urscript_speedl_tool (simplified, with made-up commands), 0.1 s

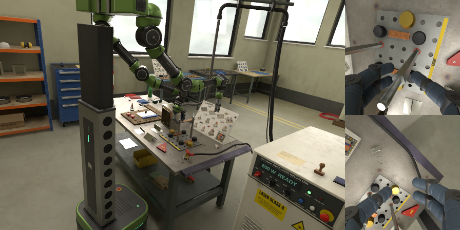R 397 525 1546, -4 96 -28, -14 -29 -95, 30, tips 0 -24 145, 12 23 146, -12 23 147. L 122 663 1588, 23 96 18, -74 29 -60, 26, tips 0 22 146, 12 -21 146, -12 -21 146. Base. Camera 1617, 4 36 93, 100 -10 0

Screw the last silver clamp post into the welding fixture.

right: speedl(in_tool([0.000, 0.000, 0.000, 0.00, 0.00, 0.00]), a=5)
right: rq_move(194)
right: set_thumb([0.000, 0.000, 0.000])
right: set_index([0.000, 0.000, 0.000])
right: set_middle([0.000, 0.000, 0.000])
left: speedl(in_tool([0.000, 0.000, 0.000, 0.00, 0.00, 0.00]), a=5)
left: rq_move(212)
left: set_thumb([0.000, -0.045, 0.002])
left: set_index([0.000, 0.029, 0.000])
left: set_middle([0.000, 0.046, -0.001])
set_base([0.000, 0.000, 0.00])
